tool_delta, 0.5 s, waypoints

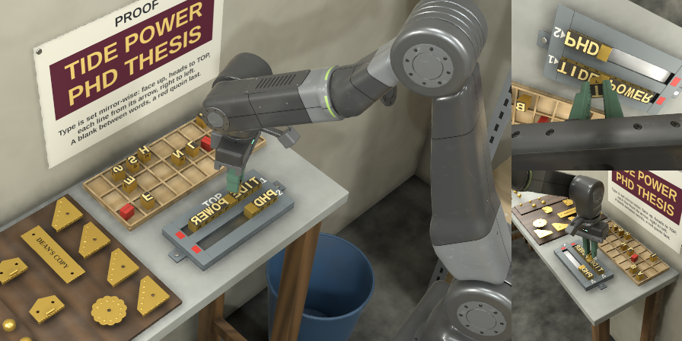R 51 1080 1027, 0 100 0, -31 0 -95, 15. Camera 1149, 6 71 70, 100 -8 0

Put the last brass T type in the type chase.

R522545508499500554485
